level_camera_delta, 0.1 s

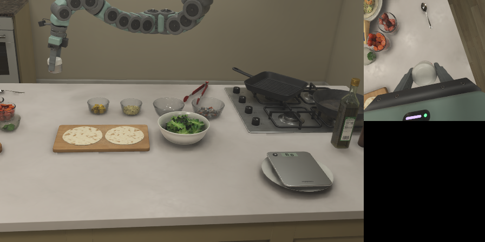R -538 656 1831, -19 98 0, 2 0 100, 61. Base. Camera 831, 2 44 90, 100 -6 0

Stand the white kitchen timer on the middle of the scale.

R500499500500500500483 B497499506
